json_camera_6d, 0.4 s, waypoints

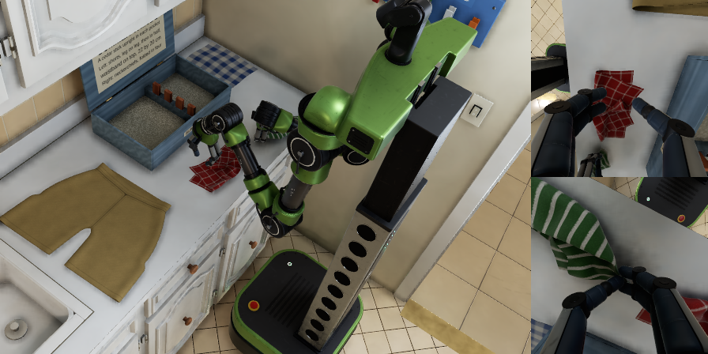R -20 -153 2086, -14 51 85, -9 85 -53, 0, tips 0 -2 142, 12 8 146, -12 4 144. L -205 -68 1850, -14 64 76, -83 -49 26, 35, tips 0 26 146, 12 -26 147, -12 -26 147. Base. Camera 1539, 15 -62 -77
{"right": {"position": [-0.020, -0.153, 2.086], "rotation": [0.985, 0.154, 0.073, -0.093, 0.846, -0.525], "gripper": 0.000, "thumb": [0.000, -0.002, 0.142], "index": [0.012, 0.008, 0.146], "middle": [-0.012, 0.004, 0.144]}, "left": {"position": [-0.205, -0.068, 1.850], "rotation": [-0.534, 0.598, -0.598, -0.834, -0.488, 0.257], "gripper": 0.035, "thumb": [0.000, 0.026, 0.146], "index": [0.012, -0.026, 0.147], "middle": [-0.012, -0.026, 0.147]}, "base": [0.000, 0.000, 0.000]}

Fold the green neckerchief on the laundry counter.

{"right": {"position": [-0.020, -0.153, 2.086], "rotation": [0.985, 0.154, 0.073, -0.093, 0.846, -0.525], "gripper": 0.013, "thumb": [0.000, -0.015, 0.145], "index": [0.012, 0.015, 0.146], "middle": [-0.012, 0.014, 0.146]}, "left": {"position": [-0.205, -0.068, 1.851], "rotation": [-0.534, 0.598, -0.598, -0.834, -0.488, 0.257], "gripper": 0.035, "thumb": [0.000, 0.026, 0.146], "index": [0.012, -0.026, 0.147], "middle": [-0.012, -0.025, 0.147]}, "base": [0.000, 0.000, 0.000]}
